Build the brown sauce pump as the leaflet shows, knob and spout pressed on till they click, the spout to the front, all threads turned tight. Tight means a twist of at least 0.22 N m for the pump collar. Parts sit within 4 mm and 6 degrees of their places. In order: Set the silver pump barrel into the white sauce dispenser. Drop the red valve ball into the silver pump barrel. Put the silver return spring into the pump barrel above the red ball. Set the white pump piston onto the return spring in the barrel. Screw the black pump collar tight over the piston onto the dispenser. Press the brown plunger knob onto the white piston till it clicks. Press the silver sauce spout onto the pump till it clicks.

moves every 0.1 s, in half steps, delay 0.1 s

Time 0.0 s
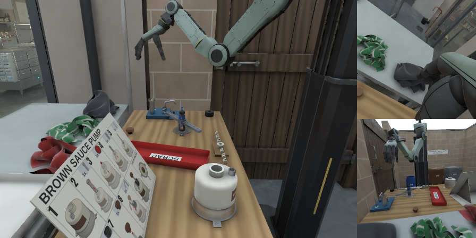C523 R466539554500600500401500513115t519487648i527625649m505626650r484626645e551531511

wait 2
Ri501500500m501500500r500488501
Ri502500500m502500500r500451492
Ri503500500m502500500r502430465
Rm502500500r503442438
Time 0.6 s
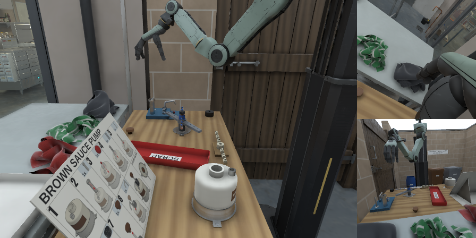C523 R466539554500600500401500513115t519487648i529625649m507626650r483575635e551531511

Rr503474446
Rr501495471
hold
Ri500499500
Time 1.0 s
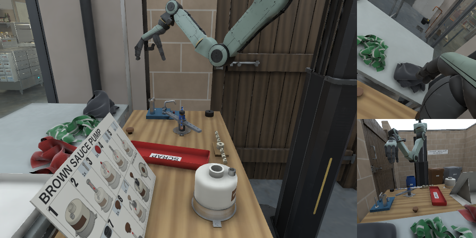C523 R466539554500600500401500513115t519487647i530625649m508626650r487548581e551531511

R500510506t500504501i500494501m500496500r500500499
R497526518500502500500t500507501i500491501m500493500
R496546533500506500500t500510501i500489500m500490500
R497566547500508500500t500510500i500490500m500490500
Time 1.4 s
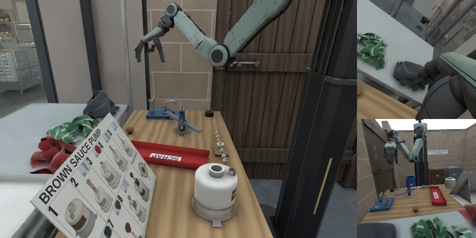C523 R465544558500600500401500515103t520494649i530615650m508619650r487548580e552531511

R497580554500508500500t500510500i500490500m500489500
R495584556501508502500t500510500i500490500m500489500
R495586556501508502500t500510500i500489500m500489500
R495586554503508501500t500511500i500496500m500489500
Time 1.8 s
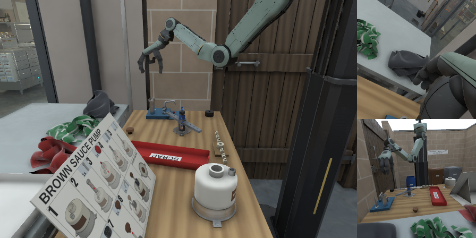C523 R464563570501600499402501521077t520507649i530601650m508604650r487548580e555532513

R495586554503508501500t500504500i500496500m500495500
R496590552503508501500t500503500m500496500
R496590546503508501500t499500500i500499500m500499500
R496584539503508501500t500508500i500497500m500495500r500500498
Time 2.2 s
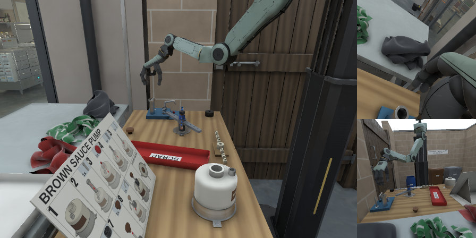C523 R463583581501600499404501527066t520513649i530598650m508598650r487548580e554529517

R499570528503506501500t500501500i501499500m500499500r501500500
R499550517503504501500t500503500i500498500m500499500r500500501
R498528507t500498500i500501500m500502500r500500501
R499510503501502502500t500499500
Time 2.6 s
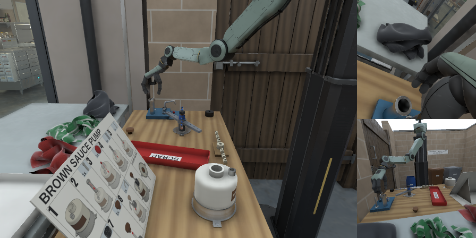C523 R463595585501600500405501530061t519516649i530596650m508596650r487548580e553526520

R500500500
hold
hold
R497508499t500504500i500496500m500496500
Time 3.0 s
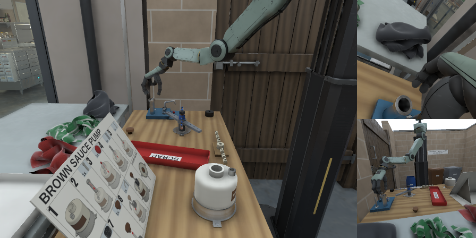C523 R463595585500600500405500530063t519515649i530597650m508597650r487548580e553527520

R494522496t500503500i500498500m500498500
R492532494502500499500t501512499i500495500m500495499r500500497
R492536496t500502500i500498500m500498500r499500500
R497534497t500503500i500495500m500495500r500500501
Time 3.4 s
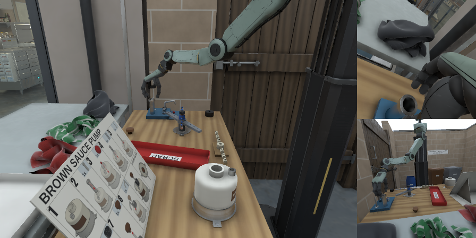C523 R462601584500600500405500530051t520523648i530593650m508593649r487548578e551525521

R499528498t499502500i500495500m500496500
R500518500i500494500m500495500
R501508502t500504500i500494500m500495500
Rt500503500i500494500m500496500
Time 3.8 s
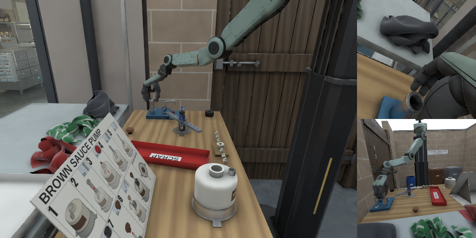C523 R462605584500600500405500530043t519525649i530586650m508587650r487548580e550523522

R500498500500502500500t500503500i500494500m500495500
Rt500504500i500494500m500495500
Rt500499500i500499500m500495500
Rt500503499i500497499m500499499
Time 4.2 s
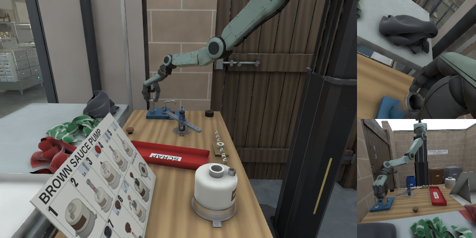C523 R462605584500600500405500531037t519525649i531582650m508582650r487548580e550524521

Rt501513497i499493498m500496498r500500497
Rt502521495i499490497m500493497r500500496
R500486500t502519496i499491498
R500468500i499490498r500500496
R503450491501496502500
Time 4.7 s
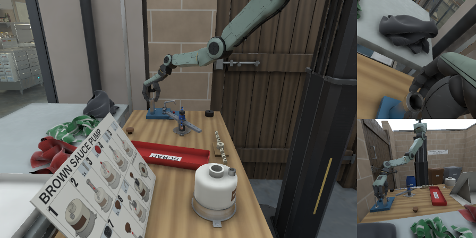C523 R462603584500600500405500531034t519528648i531581650m508582649r487548576e551525520

R510440472500488500500t502518496i498489497m500492497r500500497
R517436455500482500500t502522495i498487497m500490497r500501497
R520440441500480500500t502525494i498486496m500489497r500501497
R525448429497478499500r500501497
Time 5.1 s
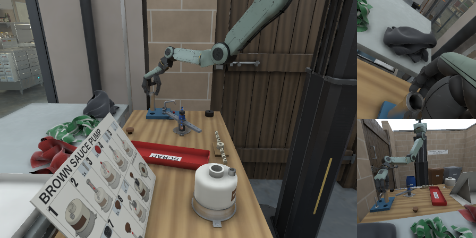C523 R464591577499600501402499522034t519528648i531580650m508582649r487549572e557533513

R528454417497476499500r500501497
R531458408499474498500m499489496
R533464403499474498500
R533468403497474499500r499502499
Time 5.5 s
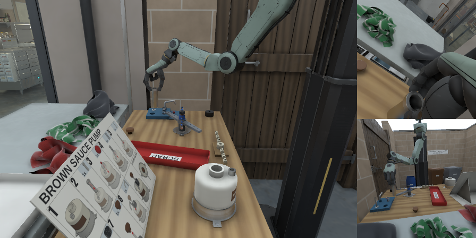C523 R471581559499600502400499504033t519529648i531580650m508582650r487550568e565541503

R535474400497474499500
R535476400497474499500
R535478400497474499500
R533478401497474499500
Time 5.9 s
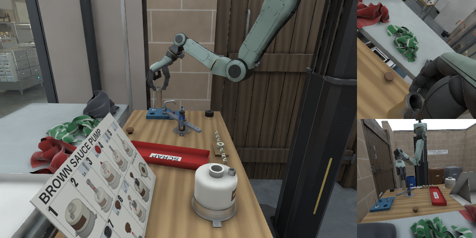C523 R478575537499600502401499485033t519529648i531580650m507582650r486552568e572547494

R534480398497472499500
R534480398497472499500
R534482398497474497500
R534484398497474499500
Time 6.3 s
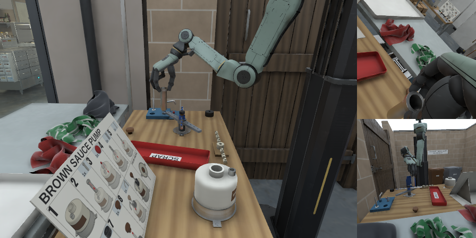C523 R486570515499600501406500466033t519529648i531580650m507582650r486552568e578550485

R534486398497474499500
R536486398499474498500
R536486398499474498500
R534488398497474499500
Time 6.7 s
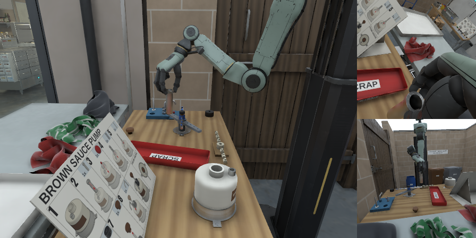C523 R493567493499600502414501448033t519529648i531580650m507582650r486552568e585553478

R534488398497474499500
R536488398497474499500
R536490398497474499500
R534490398497474499500
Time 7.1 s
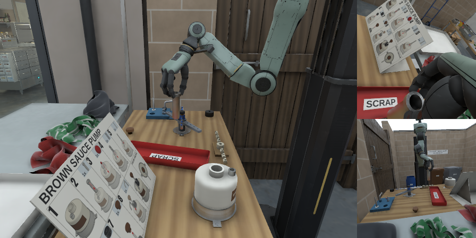C523 R501565470500600502426501433033t519529648i531580650m507582650r486552568e590554473

R534492398497474499500
R536492398497474499500
R536492398498474501500
R535494396498474501500
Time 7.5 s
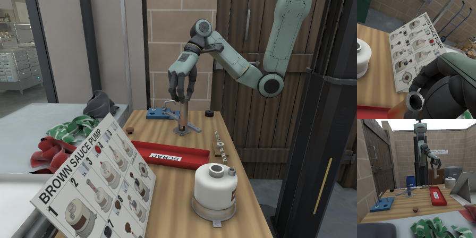C523 R509563448500600502440501420033t519529648i531580650m507582650r486552568e594554470

R535496396497474499500
R534496398497474499500
R534496398496474499500
R533498396496474499500
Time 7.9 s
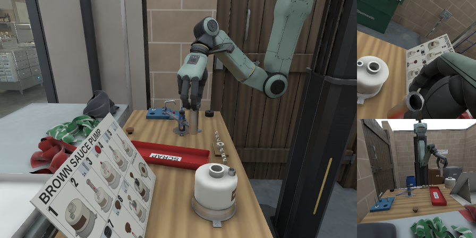C523 R517562426500600502457502410033t519529648i531580650m507582650r486552568e594554468

R535502396497474499500
R536506398497474499500
R533514403497474499500
R529518415497478499500
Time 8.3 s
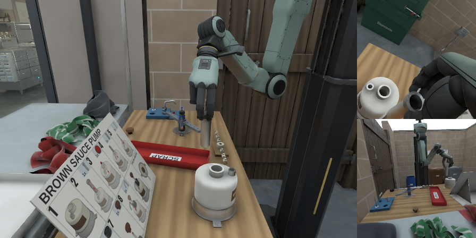C523 R524563404500600502476502403033t519529648i531580650m507582650r486552568e590554463

R522516438497484499500
R514512460496488501500
R506506479
hold
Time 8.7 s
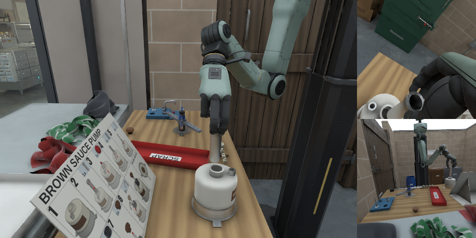C523 R529566392499600501487501401033t519529648i531580650m507582650r486552568e589553461

hold
hold
R504512501499500498500
R511524501
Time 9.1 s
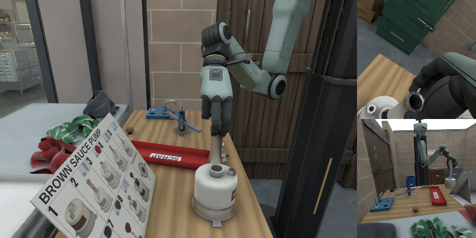C523 R528567391500600500487500401033t519529648i531580650m507582650r486552568e590554462

R509526501497500499500
R504524501
R501528502
R500532500
